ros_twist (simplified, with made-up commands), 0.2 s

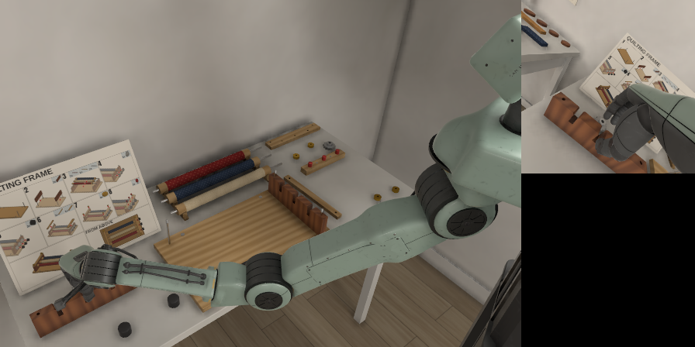R 786 359 914, 15 -5 -99, 96 -24 16, 42, tips 20 25 148, 28 87 150, 5 86 150, -16 87 146. Base. Camera 55 718 1871, 41 -66 -63, -83 -55 4

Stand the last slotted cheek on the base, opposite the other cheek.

twist: {linear: {x: -0.006, y: 0.001, z: -0.095}, angular: {x: 0.00, y: 0.00, z: 0.00}}
gripper: {position: 0.042}
thumb: {thumb_x: 0.000, thumb_y: 0.000, thumb_z: 0.000}
index: {index_x: 0.000, index_y: 0.000, index_z: 0.000}
middle: {middle_x: 0.000, middle_y: 0.000, middle_z: 0.000}
ring: {ring_x: 0.000, ring_y: 0.000, ring_z: 0.000}
cmd_vel: {linear: {x: 0.000, y: 0.000}, angular: {z: 0.00}}
